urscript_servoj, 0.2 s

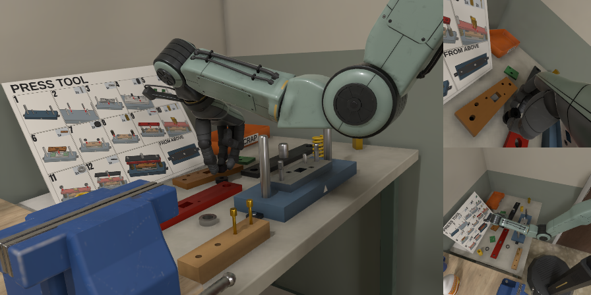R joints -55 25 82 -39 -106 82, 497 389 48, 0 0 -100, 79 -62 0, 20, tips 20 35 148, 31 74 150, 8 76 149, -13 51 67. Torso joints 688. Base. Camera -389 382 306, 97 0 -24, -2 -100 -8
servoj([-0.9685, 0.4444, 1.4302, -0.6741, -1.8514, 1.4302])
rq_move(210)
set_thumb([0.020, 0.035, 0.148])
set_index([0.031, 0.074, 0.150])
set_middle([0.008, 0.076, 0.149])
set_ring([-0.013, 0.051, 0.067])
set_torso([0.688])
set_base([0.000, 0.000, 0.0000])

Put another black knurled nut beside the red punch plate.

servoj([-0.9684, 0.4403, 1.4152, -0.6712, -1.8367, 1.4422])
rq_move(242)
set_thumb([0.021, 0.046, 0.146])
set_index([0.030, 0.069, 0.149])
set_middle([0.008, 0.071, 0.148])
set_ring([-0.013, 0.050, 0.068])
set_base([0.000, 0.000, -0.0003])
